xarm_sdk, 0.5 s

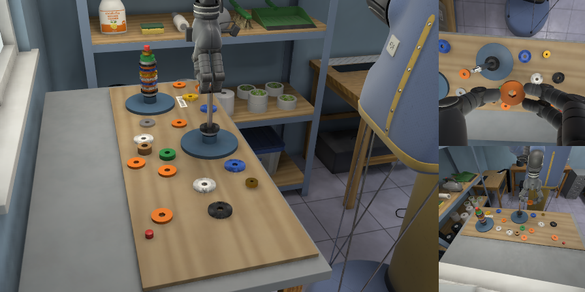R 637 -51 230, 1 1 -100, -16 99 1, 38, tips 0 -31 159, 15 29 160, -15 30 160. Base. Camera 731 974 668, -11 -85 -51, -99 12 2
arm.set_servo_cartesian([637.2, -51.3, 229.8, 179.5, 0.9, -170.8])
arm.set_gripper_position(211)
arm.move_thumb(0.0, -30.9, 159.2)
arm.move_index(15.2, 29.3, 160.3)
arm.move_middle(-15.2, 29.6, 160.4)
base.move(0.0, 0.0, 0.0)

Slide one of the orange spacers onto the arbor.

arm.set_servo_cartesian([612.8, -135.0, 239.7, 179.7, 0.3, -169.9])
arm.set_gripper_position(130)
arm.move_thumb(0.0, -21.1, 155.1)
arm.move_index(15.2, 21.3, 157.3)
arm.move_middle(-15.2, 21.5, 157.3)
